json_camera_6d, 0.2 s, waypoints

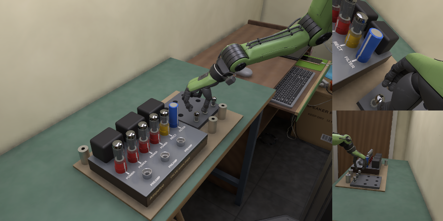R 109 -10 985, 1 81 58, -97 -14 21, 29, tips 15 25 124, 24 69 125, 6 69 125, -10 40 66. Base. Camera 653, -1 -81 -58
{"arm": {"position": [0.109, -0.010, 0.985], "rotation": [-0.248, 0.563, -0.788, -0.969, -0.136, 0.208], "gripper": 0.029, "thumb": [0.015, 0.025, 0.124], "index": [0.024, 0.069, 0.125], "middle": [0.006, 0.069, 0.125], "ring": [-0.010, 0.040, 0.066]}, "base": [0.000, 0.000, 0.000]}

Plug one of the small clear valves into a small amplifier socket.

{"arm": {"position": [0.109, 0.005, 0.995], "rotation": [-0.232, 0.565, -0.792, -0.973, -0.126, 0.195], "gripper": 0.023, "thumb": [0.015, 0.028, 0.124], "index": [0.024, 0.066, 0.125], "middle": [0.006, 0.066, 0.125], "ring": [-0.010, 0.041, 0.066]}, "base": [0.000, 0.000, 0.000]}
